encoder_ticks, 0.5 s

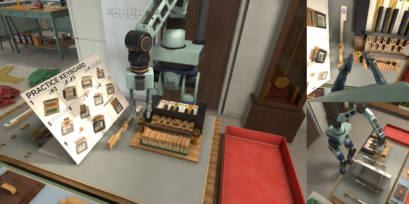R joints -25 48 -33 92 32 50 136, 572 26 127, 0 0 -100, -41 91 0, 40. Torso joints 437. Base. Camera 1150 294 579, -79 -30 -54, -35 94 0
1759,2595,1675,3092,2410,2616,3595,40,437,0,0,2048

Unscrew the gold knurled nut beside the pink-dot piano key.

1766,2613,1687,3098,2421,2590,3584,40,437,0,0,2048
